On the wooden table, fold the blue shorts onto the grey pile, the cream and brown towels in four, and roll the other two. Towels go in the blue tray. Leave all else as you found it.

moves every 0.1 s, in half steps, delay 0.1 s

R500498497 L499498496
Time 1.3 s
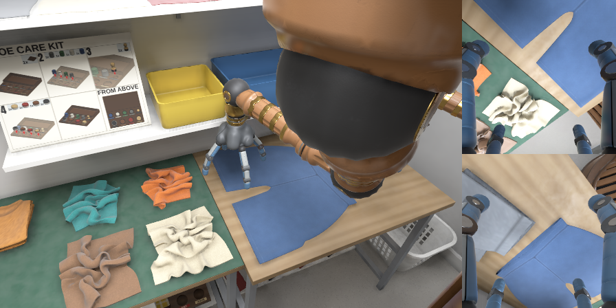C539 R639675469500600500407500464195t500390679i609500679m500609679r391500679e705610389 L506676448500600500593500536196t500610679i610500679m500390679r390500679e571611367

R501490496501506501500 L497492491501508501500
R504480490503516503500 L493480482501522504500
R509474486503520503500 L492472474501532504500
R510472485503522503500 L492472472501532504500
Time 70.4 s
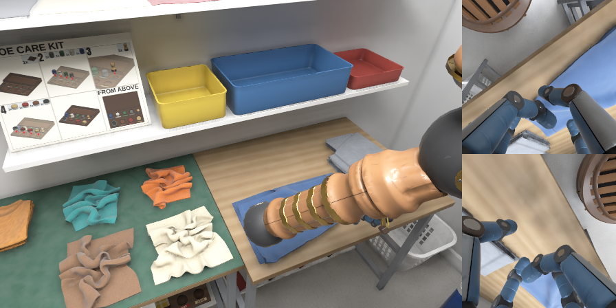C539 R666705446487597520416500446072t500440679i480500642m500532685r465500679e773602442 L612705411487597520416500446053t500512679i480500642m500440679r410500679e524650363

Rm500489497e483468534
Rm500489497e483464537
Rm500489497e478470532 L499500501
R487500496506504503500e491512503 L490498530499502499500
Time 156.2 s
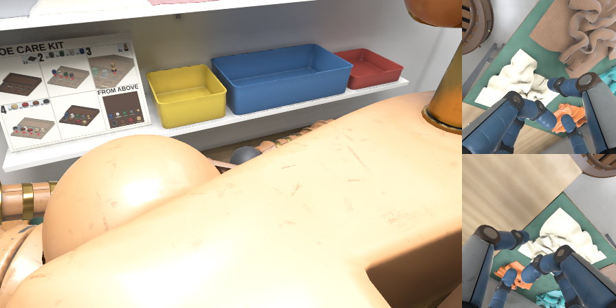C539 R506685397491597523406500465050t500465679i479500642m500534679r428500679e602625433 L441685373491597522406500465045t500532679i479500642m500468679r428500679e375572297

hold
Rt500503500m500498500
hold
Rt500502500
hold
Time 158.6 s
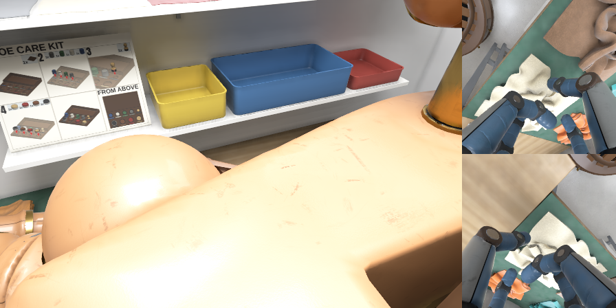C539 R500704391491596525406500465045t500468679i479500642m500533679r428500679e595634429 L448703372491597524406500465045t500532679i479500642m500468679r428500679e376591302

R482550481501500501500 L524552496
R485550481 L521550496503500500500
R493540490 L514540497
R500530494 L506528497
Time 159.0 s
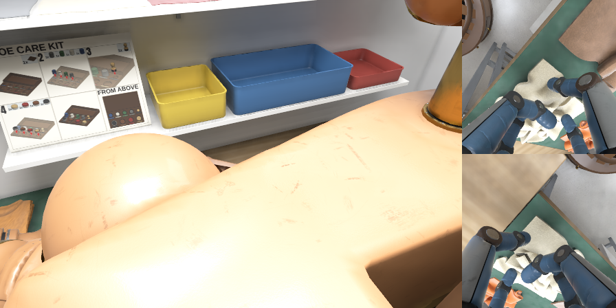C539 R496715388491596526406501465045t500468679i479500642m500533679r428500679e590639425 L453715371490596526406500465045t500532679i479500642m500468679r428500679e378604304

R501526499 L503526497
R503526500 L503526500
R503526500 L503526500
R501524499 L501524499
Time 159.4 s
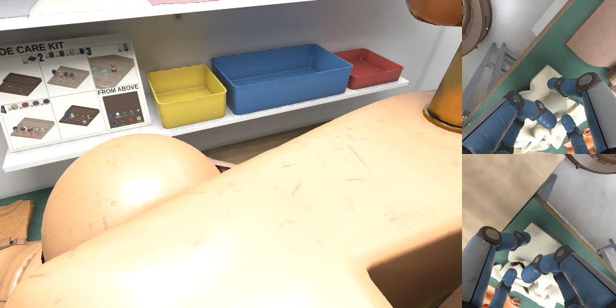C539 R496722388491596526406500465045t500468679i479500642m500533679r428500679e590642423 L453721371490596526406500465045t500532679i479500642m500468679r428500679e380609304

R503514497 L503514497
hold
hold
hold
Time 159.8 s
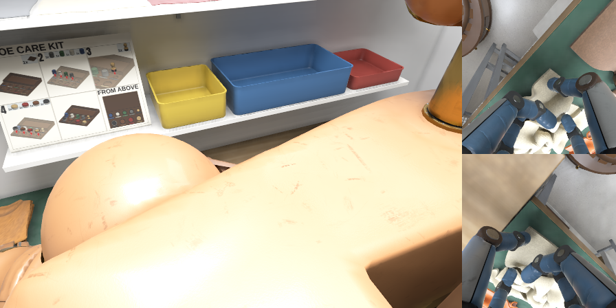C539 R496724387491596526406500465045t500468679i479500642m500533679r428500679e590643422 L453724371490596526406500465045t500532679i479500642m500468679r428500679e381611303

R503502500 L501500499
R503504500 L501502499
R501502499 L503502500
hold
hold
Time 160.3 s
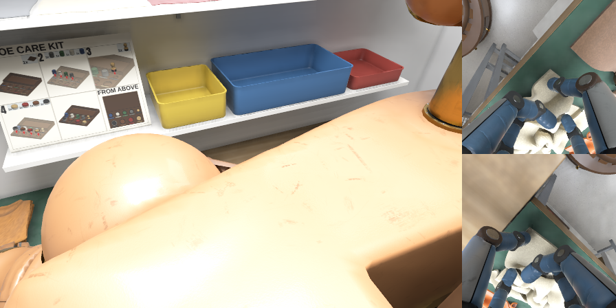C539 R496725387491596526406500465045t500468679i479500642m500533679r428500679e591643422 L453725371490596526406500465045t500532679i479500642m500468679r428500679e381612303

hold
R503500500 L501500499
R503502500 L501502499
R501502499 L501502499
hold
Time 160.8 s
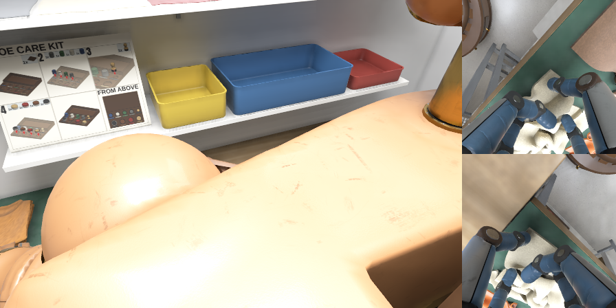C539 R496726388491596526406500465045t500468679i479500642m500533679r428500679e591643422 L453725371490596526406500465045t500532679i479500642m500468679r428500679e381612303

R501500499501500501500
hold
hold
R503500500 L503502500
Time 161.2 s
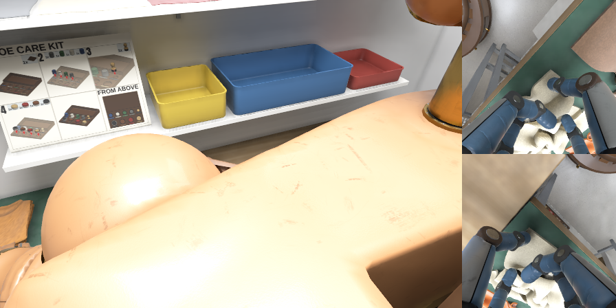C539 R495726387490596526406500465045t500468679i479500642m500532679r428500679e591643422 L453725371490596526406500465045t500532679i479500642m500468679r428500679e381612303

R503502500 L503504500
R501502499
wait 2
R503504500 L501502499
L501504499
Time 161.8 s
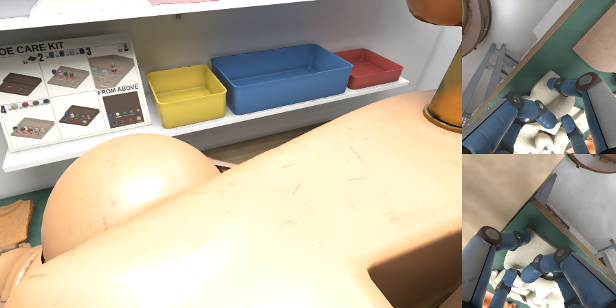C539 R495726387490596526406500465045t500468679i479500642m500532679r428500679e591643422 L453726371490596526406500465045t500532679i479500642m500468678r428500679e381612303

R503504500
hold
hold
R501502499
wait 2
Lt500490500m500507500
hold
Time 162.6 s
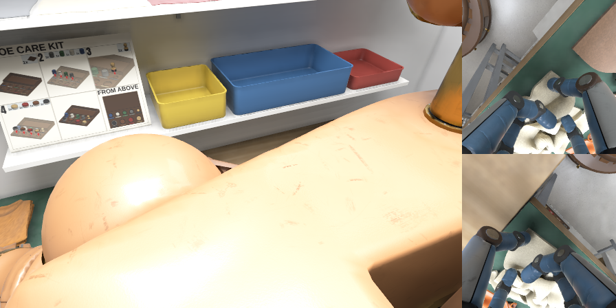C539 R495726387490596526406500465045t500468679i479500642m500532679r428500679e591644422 L453726371490596526406500465045t500532679i479500642m500468679r428500679e381613303

Lm500507500
Lm500507500
hold
hold
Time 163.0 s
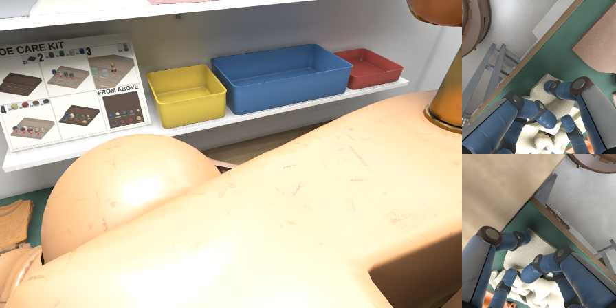C539 R495726387490596526406500465045t500468679i479500642m500532679r428500679e590644422 L453726371490596526406500465032t500524680i479500642m500473680r428500679e381612303

hold
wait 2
R503502500t500510500m500493501
hold
hold
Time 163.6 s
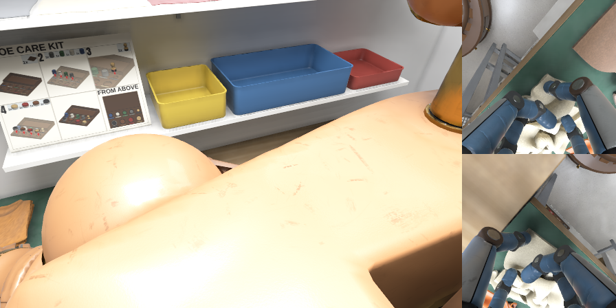C539 R496726387490596526406500465042t500470680i479500642m500532680r428500679e591644422 L453726371491596526406500465030t500524679i479500642m500475680r428500679e381612303

Rm501491499
Rm501493498
hold
hold
hold
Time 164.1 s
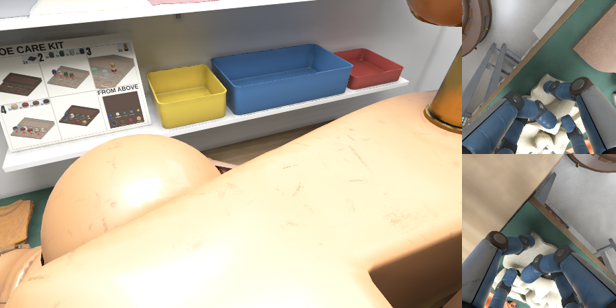C539 R495726387489596526406499465030t500477679i479500642m499527680r428500679e591644422 L453726371491596526406501465030t500524679i479500642m500475680r428500679e381612303

hold
Lt500488499m500507500
Lt500485496m500512495
Lt500483494m500513494
Lt500480490m501515493
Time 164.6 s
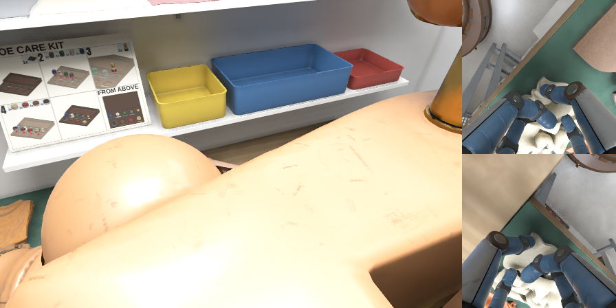C539 R495726387489596526406499465030t500477679i479500642m499527680r428500679e591644422 L453726371491596526406500465013t500513678i479500642m499481679r428500679e381612303

Lt500485492m501512495
hold
hold
Lm501513493
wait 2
Rt500515497m501493500
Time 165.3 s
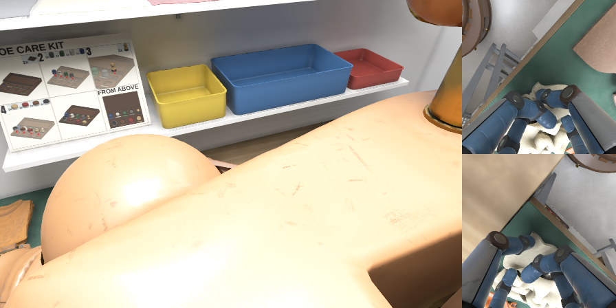C539 R495726387490596526406499465029t500478679i479500642m499527680r428500679e591644422 L453726371490596526406500465003t500506675i479500642m499484678r428500679e381613303

Rm501489497
Rt500516495m501488496
Rt500517492m501486494
Rt500513493m501487494
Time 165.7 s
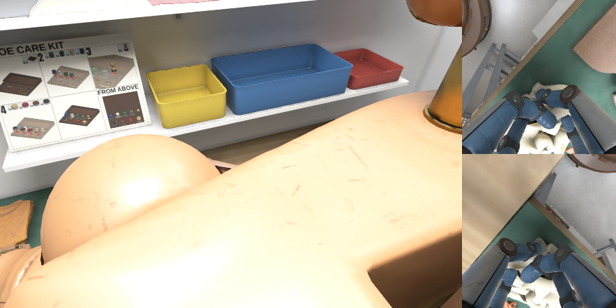C539 R495726387489596526406499465006t500494675i479500642m499520679r428500679e591644422 L453726371490596526406500465003t500506675i479500642m499484678r428500679e381613303

Rm501487494
hold
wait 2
R504484501e497488508 L501484501
R506466503 L500466503
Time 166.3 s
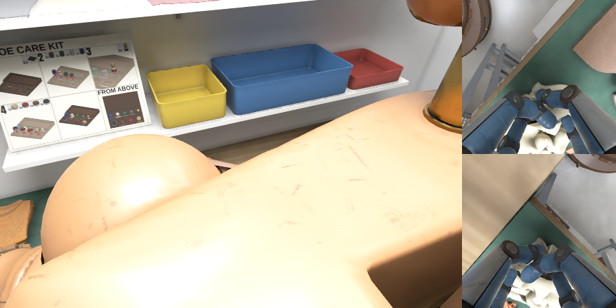C539 R495726387490596526406500465002t500497674i479500642m499519679r428500679e591644422 L453726371491596526406500465003t500506675i479500642m499484678r428500679e381613303

R504460504m501487494 L499460501e491466511
R503460503 L499458501e493466510
R503458503 L497458503
R503460503m501486493 L499458501
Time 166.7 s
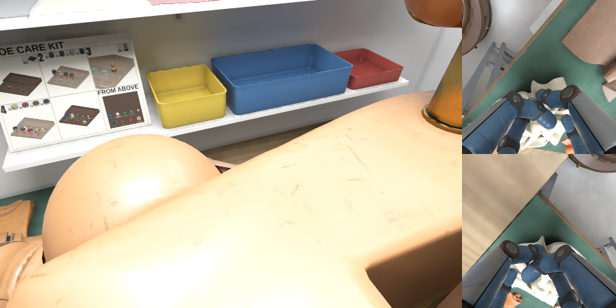C539 R496717389490596526406500465002t500497675i479500642m499519679r428500679e591640424 L452717372490596526406500465003t500506675i479500642m499484678r428500679e379606304

R504462504 L499460501
R503460506 L497460503
R503460503 L497460503
R503460503 L497460503
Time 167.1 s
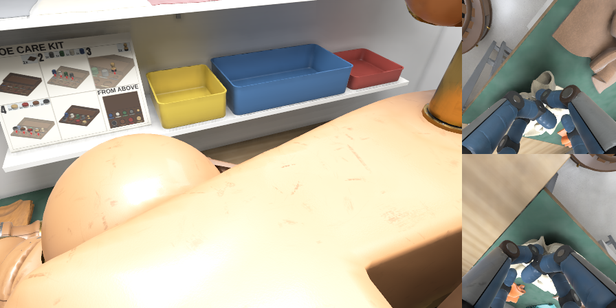C539 R496708390490596526406500465002t500497675i479500642m499518679r428500679e591637426 L451708372490596526406500465003t500506675i479500642m499484678r428500679e378599304

R504460504 L499460501
R504464504e497480511 L499462501
R503478500 L501476501
hold
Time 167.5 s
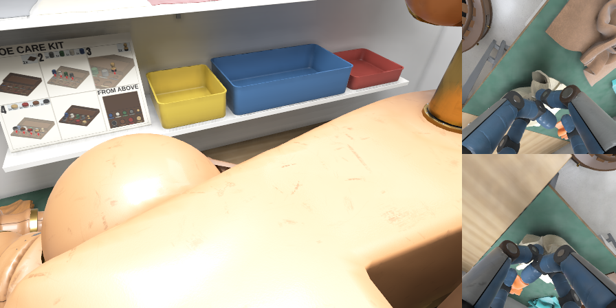C539 R496700391490596526406500465002t500497675i479500642m499518679r428500679e591634428 L450700373490596526406500465003t500506675i479500642m499484678r428500679e376592304

hold
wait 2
L503498497
R504496501 L503496500
R504482513 L503480511
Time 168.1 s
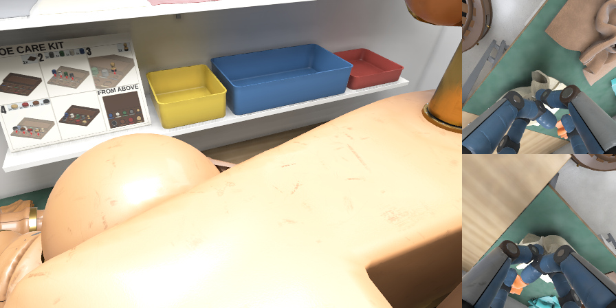C539 R496700390490596526406500465002t500497675i479500642m499518679r428500679e590633429 L450700373490596526406500465003t500506675i479500642m499484678r428500679e376592304

R505464528 L503464525
R508456534 L502456531
R508454534 L504454533
R508454534 L502454531
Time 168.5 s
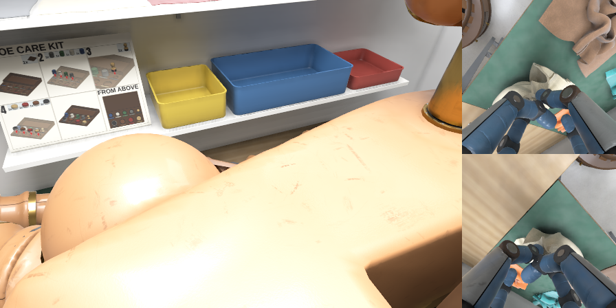C539 R497692397490596526406500465002t500497675i479500642m499518679r428500679e593629431 L450692379490596526406500465003t500506675i479500642m499484678r428500679e376587307

R507454533 L500454531
R507456533 L502454531
R508456534e514468514 L502454531
R508454534e514466514 L502454531e507462527
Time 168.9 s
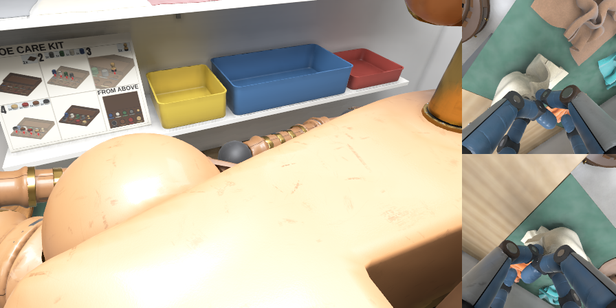C539 R498682405490596526406500465002t500497675i479500642m499518679r428500679e597624434 L450682386490596526406500465003t500506675i479500642m499484678r428500679e377579312

R507456533 L502458531
R505472520 L503472520
hold
L501498499
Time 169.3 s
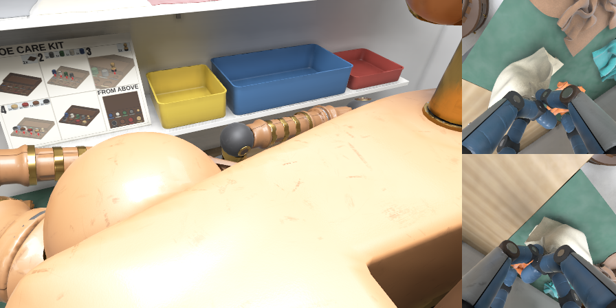C539 R499675410490596526406500465002t500497675i479500642m500518679r428500679e599618436 L450675392490596526406500465003t500506675i479500642m499484678r428500679e378572315

hold
hold
hold
hold
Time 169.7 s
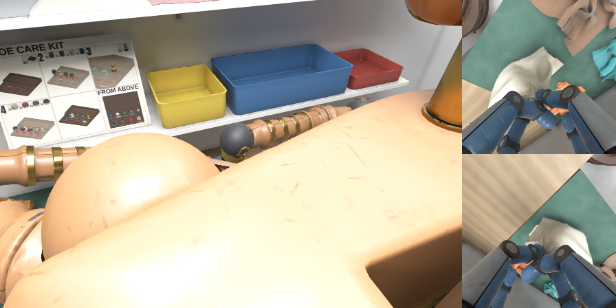C539 R499675410490596526406500465002t500497675i479500642m500518679r428500679e599618436 L450675392490596526406500465003t500506675i479500642m499484678r428500679e378572315

R504494499 L503494497
R504486499e501488501 L503486497e503488506
R501478499e501478501 L501478499e501478507
R501472499e501470499 L503472500e501474507
R503466497e501466499 L504466499e501470504
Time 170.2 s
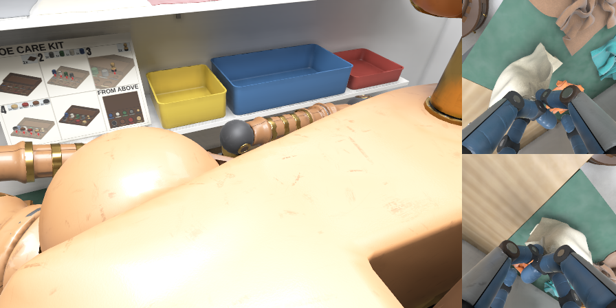C539 R499672410490596526406500465002t500497675i479500642m500518679r428500679e599615436 L450672392490596526406500465003t500506675i479500642m499484678r428500679e378569315

R504460499e501460501 L503458497e501462504
R504454499e501458501 L501452499e500456503
R503446500e499454501 L501446499e501452501
R501448499e499456501 L503448497e501456504
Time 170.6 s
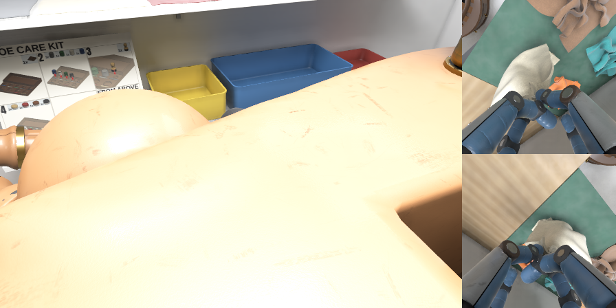C539 R499663410490596526406500465002t500497675i479500642m500518679r428500679e599606436 L450663392490596526406500465003t500506675i479500642m499484678r428500679e378560315

R503454497e500458500 L504454499e501460504
R503458497e500458500 L503458500e501460504
R503458500e501458501 L503458500e501460504
R503460500e501462499 L501460499e501464504
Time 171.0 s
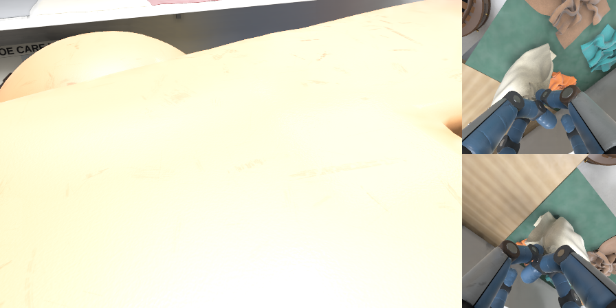C539 R499653410490596526406500465002t500497675i479500642m500518679r428500679e599596437 L450653392490596526406500465003t500506675i479500642m499484678r428500679e378550315

R503460497e501462499 L503458497e501464504
R503458497e500458500 L503456497e501460504
R503456497e501456501 L504456499e501458504
R503458500e503458500 L503458500e503462506
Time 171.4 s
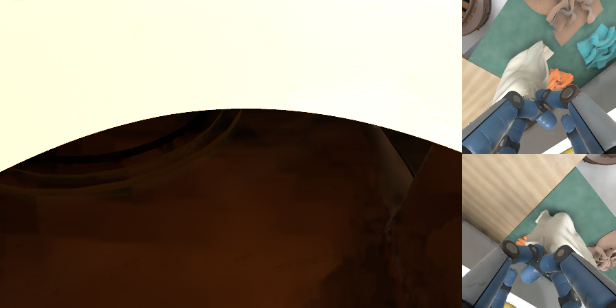C539 R499644410490596526406500465002t500497675i479500642m500518679r428500679e599587436 L450643392490596526406500465003t500506675i479500642m499484678r428500679e378541315

R503456500e503458500 L503456500e501460504
R504454499e500458500 L503454497e501458504
R503458497e500458500 L503458497e501460504
R503458497e500458500 L503458497e501460504
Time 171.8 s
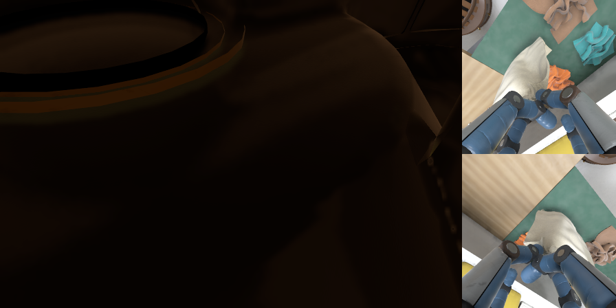C539 R499634410490596526406500465002t500497675i479500642m500518679r428500679e599578436 L450634392490596526406500465003t500506675i479500642m499484678r428500679e378531315

R504454499e501458501 L503454497e501460504
R504458499e501460501 L504456499e501462504
R503462500e500462500 L503462500e501464507
R503460500e500462500 L503460500e501462504
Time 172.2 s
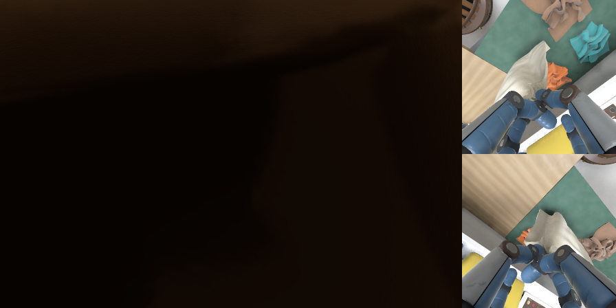C539 R499625410490596526406500465002t500497675i479500642m500518679r428500679e599568437 L450624392490596526406500465003t500506675i479500642m499484678r428500679e378522315

R503460497e500462500 L503460497e501464504
R503460497e501462499 L503460497e501464504
R503458497e501458499 L503456497e501460504
R504456499e501456501 L504456499e501458504
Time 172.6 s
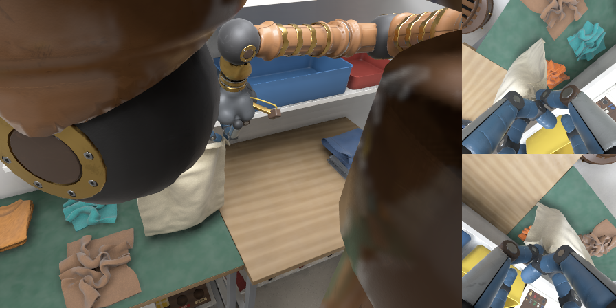C539 R499616410490596526406500465002t500497675i479500642m500518679r428500679e599560436 L450616392490596526406500465003t500506675i479500642m499484678r428500679e378514315

R504458499e501460501 L504460499e501464504
R504460499e501464499 L504460499e501466504
R504460499e501460499 L501458499e501462504
R503458497e500456500 L501456499e501458504
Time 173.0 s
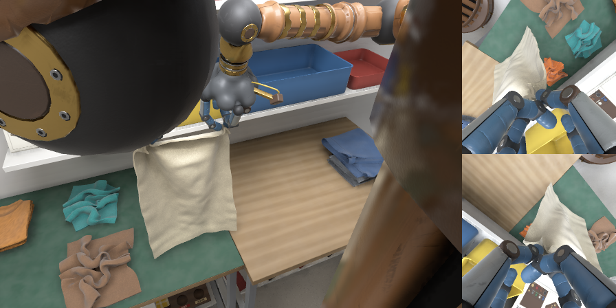C539 R499607410490596526406500465002t500497675i479500642m500518679r428500679e599551436 L450607392490596526406500465003t500506675i479500642m499484678r428500679e378505315

R503458497e500456500 L503458497e501460504
R503462497e503460500 L503462497e501464507
R504470499e504466499 L504470499e501470507
R504478499e503476500 L504478499e501478507
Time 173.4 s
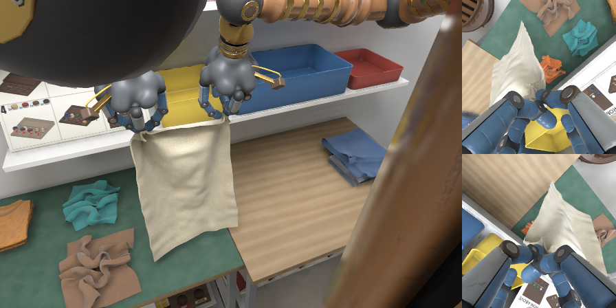C539 R499598410490596526406500465002t500497675i479500642m500518679r428500679e599541436 L450598392490596526406500465003t500506675i479500642m499484678r428500679e378495315

R504484499e501486501 L504484499
Re501494501
hold
hold
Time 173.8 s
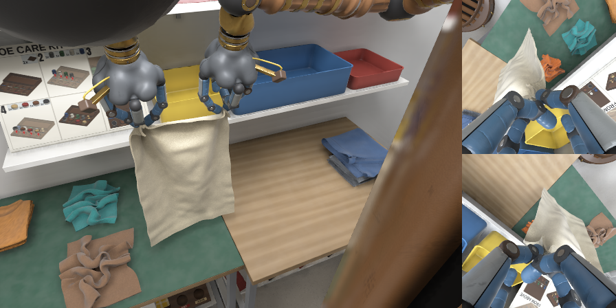C539 R499595410490596526406500465002t500497675i479500642m500518679r428500679e599538436 L450595392490596526406500465003t500506675i479500642m499484678r428500679e378492315

L503496497
B500497500
B500488500
B500476500
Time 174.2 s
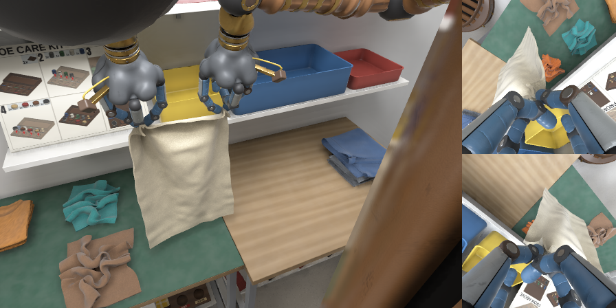C539 R499595410490596526406500465002t500497675i479500642m500518679r428500679e600538436 L450595392491596526406500465003t500506675i479500642m499484678r428500679e378492315

B500465500
B500456499
B500448499
B500443499
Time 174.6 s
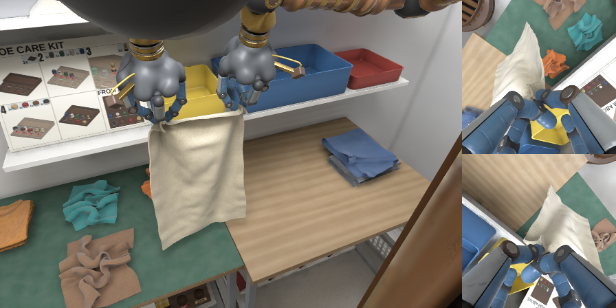C539 R512595416490596526406500465002t500497675i479500642m500518679r428500679e615538442 L463595397491596526406501465003t500506675i479500642m499484678r428500679e392492322

R500498497 B500440499
B500440499
B500442500
B500446500
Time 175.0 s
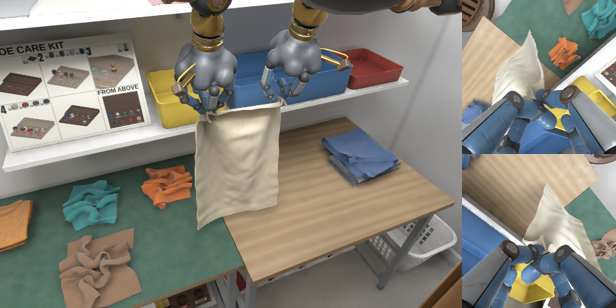C539 R539595426490596526406500465002t500497675i479500642m500518679r428500679e639538451 L490595408490596526406500465003t500506675i479500642m499484678r428500679e417492331

B500452499
B500460499
B500469499
B500479499
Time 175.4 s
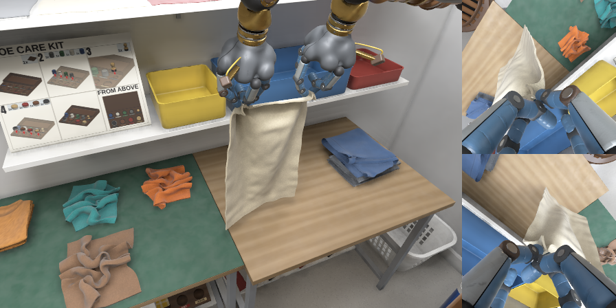C539 R559595434490596526406499465002t500497675i479500642m500518679r428500679e659538459 L510595416490596526406500465003t500506675i479500642m499484678r428500679e437492339

B500491500
hold
hold
hold
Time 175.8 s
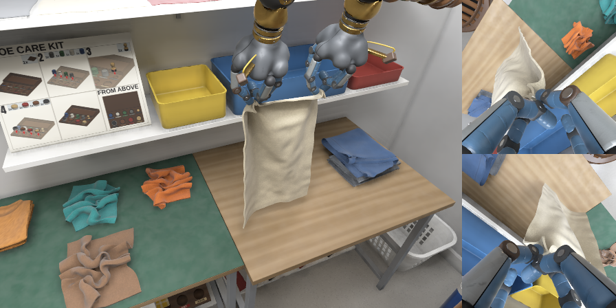C539 R564595436490596526406499465002t500497675i479500642m500518679r428500679e664538461 L515595418490596526406500465003t500506675i479500642m499484678r428500679e442492341

hold
hold
hold
hold
